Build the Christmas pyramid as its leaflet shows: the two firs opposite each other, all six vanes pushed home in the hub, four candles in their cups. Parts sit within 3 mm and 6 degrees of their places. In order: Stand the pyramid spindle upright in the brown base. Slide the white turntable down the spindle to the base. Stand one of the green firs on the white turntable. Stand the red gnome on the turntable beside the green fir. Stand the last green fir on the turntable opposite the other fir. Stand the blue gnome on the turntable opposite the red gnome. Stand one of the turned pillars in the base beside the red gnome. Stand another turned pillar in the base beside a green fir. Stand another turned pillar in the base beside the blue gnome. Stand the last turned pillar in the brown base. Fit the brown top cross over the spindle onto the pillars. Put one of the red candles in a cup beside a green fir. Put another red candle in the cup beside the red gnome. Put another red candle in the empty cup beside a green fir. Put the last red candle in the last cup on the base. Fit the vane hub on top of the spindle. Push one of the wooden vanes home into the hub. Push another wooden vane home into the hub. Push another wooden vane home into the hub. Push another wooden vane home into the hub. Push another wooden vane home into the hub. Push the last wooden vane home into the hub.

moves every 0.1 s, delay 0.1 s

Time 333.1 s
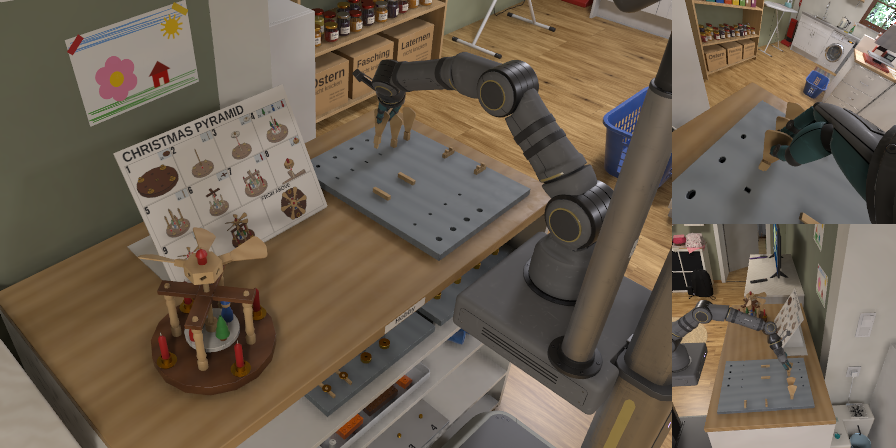C539 R533710611463591521567510574000t513532604i521542605m505543605e582643524

R481491437495486535500
R477496432495488535500
R475499430494490534500
R473499429494493533500
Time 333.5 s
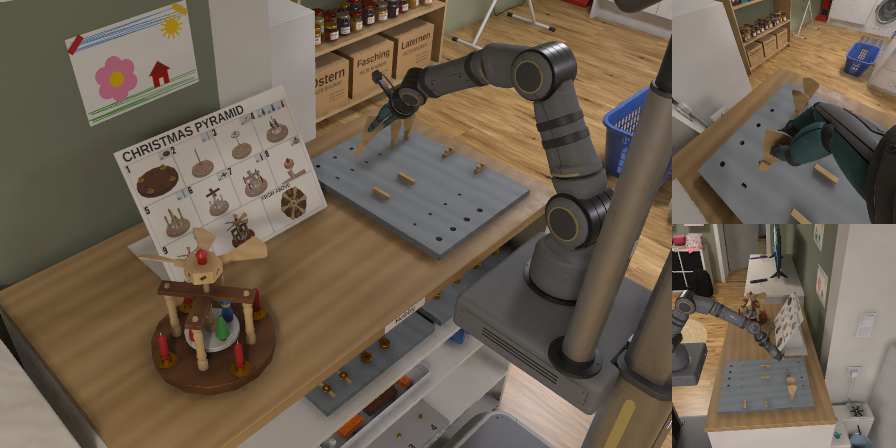C539 R526707592431572510548535581000t513532604i521542605m505543605e593630515

R472499429493495532500
R470497429493496530500
R469495430492498529500
R467492431492499527500
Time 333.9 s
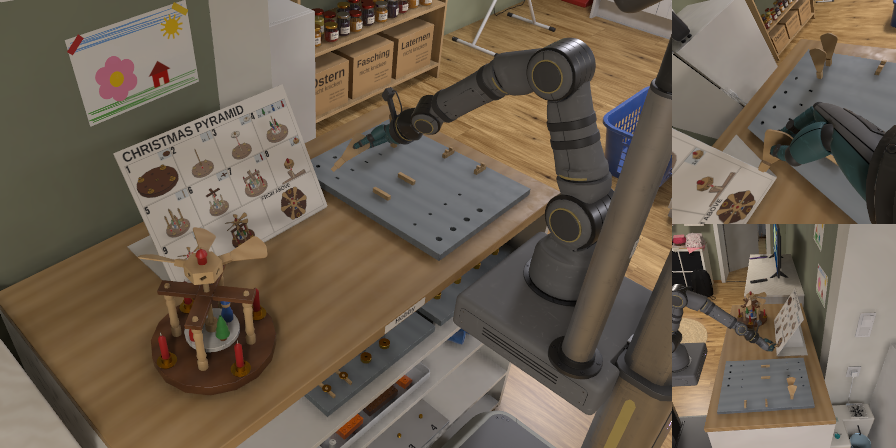C539 R516705570411545501528553580000t513532604i521542605m505543605e597624505

R467490431492501527500
R467488432492502526500
R467486433491504525500
R467485434491505523500e492499479
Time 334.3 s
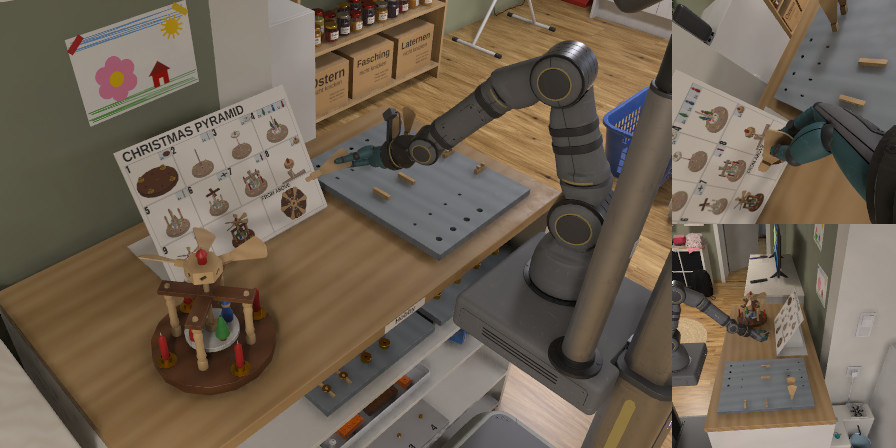C539 R505701549402518499512565575000t513532604i521542605m505543605e595622497

R467484433491505522500
R468483432491506521500t503514495i497492497
R468483432491507521500
R469482431491508520500
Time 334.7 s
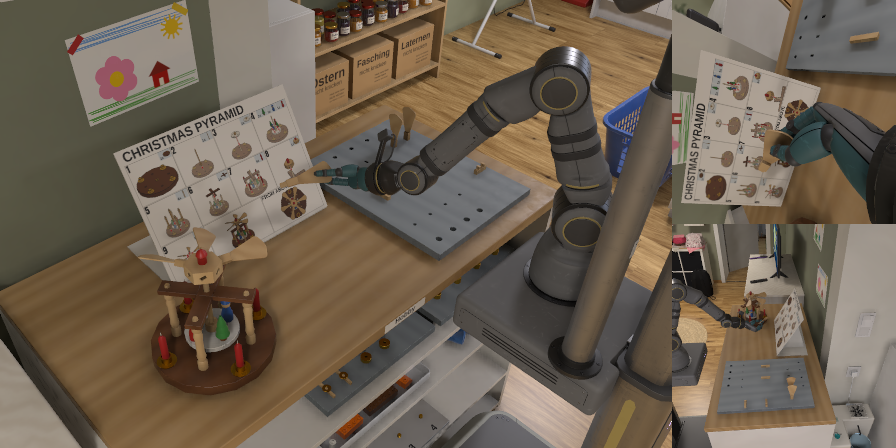C539 R495695528400494505499573568000t513532604i521542605m505543605e593623491

R470483431490508519500
R472484429490509518500
R474485428490509517500
R476487427490510515500
